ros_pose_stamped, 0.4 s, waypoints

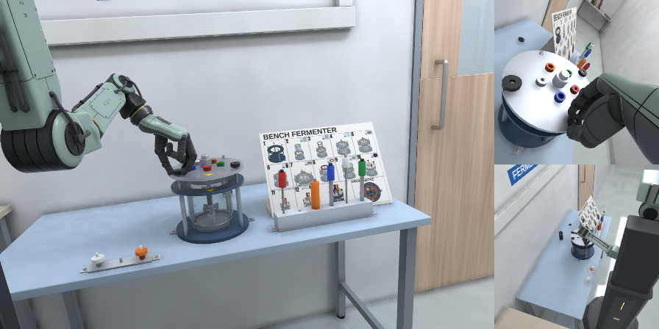R 283 377 220, 1 1 -100, 99 -17 0, 18, tips 17 35 148, 31 71 150, 7 75 150, -14 52 67. Base. Camera 321 -535 439, 17 95 -24, 98 -20 -8
pose: {position: {x: 0.2827, y: 0.3768, z: 0.2204}, orientation: {x: -0.766, y: -0.643, z: -0.004, w: 0.001}}
gripper: {position: 0.0184}
thumb: {thumb_x: 0.0173, thumb_y: 0.0354, thumb_z: 0.1483}
index: {index_x: 0.0314, index_y: 0.0709, index_z: 0.1498}
middle: {middle_x: 0.0071, middle_y: 0.0751, middle_z: 0.1499}
ring: {ring_x: -0.0139, ring_y: 0.0521, ring_z: 0.0672}
base: {forward: 0.0000, left: 0.0000, turn_left: 0.000}

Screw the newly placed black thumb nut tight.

pose: {position: {x: 0.2821, y: 0.3743, z: 0.2202}, orientation: {x: -0.768, y: -0.640, z: 0.000, w: -0.001}}
gripper: {position: 0.0253}
thumb: {thumb_x: 0.0178, thumb_y: 0.0309, thumb_z: 0.1484}
index: {index_x: 0.0310, index_y: 0.0762, index_z: 0.1499}
middle: {middle_x: 0.0058, middle_y: 0.0800, middle_z: 0.1501}
ring: {ring_x: -0.0138, ring_y: 0.0516, ring_z: 0.0682}
base: {forward: 0.0000, left: 0.0000, turn_left: 0.001}
